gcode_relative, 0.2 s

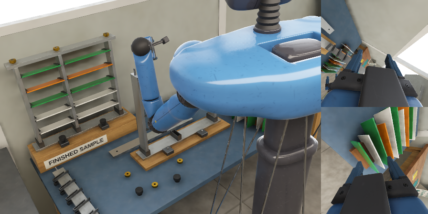R 414 -385 147, 59 -4 -81, 81 -4 59, 73. L 601 182 513, 79 -45 -42, 46 -4 89, 69. Base. Camera -755 605 1074, 81 -26 -52, -35 -93 -7

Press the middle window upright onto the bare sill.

T2 G91 G1 X7.6 Y53.3 Z6.2 A8.1 B-2.1 C1.4 S68.6
